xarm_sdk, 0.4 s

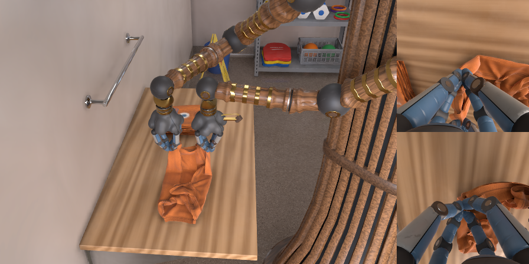R 425 -554 127, -9 -10 -99, -6 99 -10, 0, tips 0 -8 180, 13 -3 177, -1 12 178, -9 1 181. L 304 -446 127, -10 -10 -99, -8 99 -9, 1, tips 0 7 182, 8 -3 183, 1 -14 179, -10 -2 181. Base. Camera 1083 544 1080, -48 -66 -57, -79 61 -3
right.set_servo_cartesian([424.8, -553.9, 127.5, -174.4, -5.5, -176.8])
right.set_gripper_position(1)
right.move_thumb(0.0, -8.3, 179.8)
right.move_index(12.7, -3.0, 177.4)
right.move_middle(-1.0, 11.5, 178.1)
right.move_ring(-8.9, 1.3, 180.7)
left.set_servo_cartesian([304.4, -446.0, 127.0, -174.7, -6.4, -176.1])
left.set_gripper_position(5)
left.move_thumb(0.0, 6.8, 182.3)
left.move_index(7.8, -3.3, 182.8)
left.move_middle(0.8, -13.9, 178.6)
left.move_ring(-10.0, -1.6, 181.1)
base.move(0.0, 0.0, 0.0)

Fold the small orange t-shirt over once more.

right.set_servo_cartesian([427.0, -552.4, 129.4, -173.9, -6.0, -176.9])
right.set_gripper_position(0)
right.move_thumb(0.0, 18.5, 160.8)
right.move_index(-18.5, 0.3, 154.4)
right.move_middle(-0.2, -22.5, 153.3)
right.move_ring(28.3, -0.3, 150.9)
left.set_servo_cartesian([306.0, -443.8, 129.1, -174.1, -7.0, -176.2])
left.set_gripper_position(0)
left.move_thumb(0.0, -24.6, 162.1)
left.move_index(-34.8, -0.1, 151.8)
left.move_middle(0.4, 19.9, 154.2)
left.move_ring(29.3, -0.3, 149.9)
base.move(0.1, 0.2, 0.0)
